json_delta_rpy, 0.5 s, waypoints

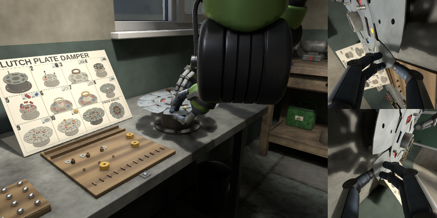R 538 -221 93, 1 85 -52, -36 49 79, 2, tips 0 -15 145, 12 9 146, -12 -1 142. L 386 -11 93, 85 -6 -52, -46 39 -80, 3, tips 0 16 145, 12 -9 146, -12 1 142. Base. Camera -85 558 347, 64 -70 -32, -74 -67 -1

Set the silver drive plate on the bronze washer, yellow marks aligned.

{"right": {"position": {"x": -0.1, "y": -0.5, "z": -2.8}, "rotation": {"roll": 0.1, "pitch": 0.1, "yaw": 0.0}, "grip": 0.01, "thumb": {"thumb_x": 0.0, "thumb_y": -1.1, "thumb_z": 0.1}, "index": {"index_x": 0.0, "index_y": 0.6, "index_z": 0.0}, "middle": {"middle_x": 0.0, "middle_y": 0.5, "middle_z": 0.0}}, "left": {"position": {"x": 0.1, "y": 0.8, "z": -2.0}, "rotation": {"roll": 0.5, "pitch": 0.0, "yaw": 0.0}, "thumb": {"thumb_x": 0.0, "thumb_y": 1.5, "thumb_z": 0.0}, "index": {"index_x": 0.0, "index_y": -0.6, "index_z": 0.0}, "middle": {"middle_x": 0.0, "middle_y": -0.6, "middle_z": 0.1}}, "base": {"forward": -0.1, "left": 0.2, "turn_left": 0.0}}
